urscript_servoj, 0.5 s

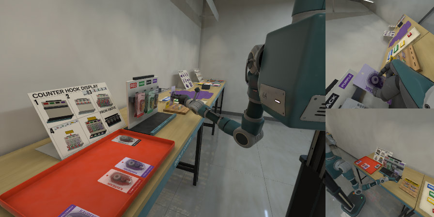R joints -6 15 48 95 -22 -11 130, 425 -646 167, 97 -24 9, -24 -97 -3, 23, tips 15 20 124, 14 72 125, 6 45 63, -10 42 56, -22 42 51. Torso joints 713. Base. Camera 303 456 400, 17 -94 -28, -98 -19 2
servoj([-0.1012, 0.2641, 0.8320, 1.6664, -0.3875, -0.1936, 2.2742])
rq_move(193)
set_thumb([0.015, 0.020, 0.124])
set_index([0.014, 0.072, 0.125])
set_middle([0.006, 0.045, 0.063])
set_ring([-0.010, 0.042, 0.056])
set_little([-0.022, 0.042, 0.051])
set_torso([0.713])
set_base([0.000, 0.000, 0.0000])

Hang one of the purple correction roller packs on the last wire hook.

servoj([-0.0339, 0.2742, 0.8232, 1.5978, -0.4088, -0.1565, 2.2477])
rq_move(233)
set_thumb([0.017, 0.041, 0.119])
set_index([0.017, 0.052, 0.120])
set_ring([-0.011, 0.042, 0.056])
set_little([-0.021, 0.042, 0.051])
set_base([0.000, 0.000, -0.0003])
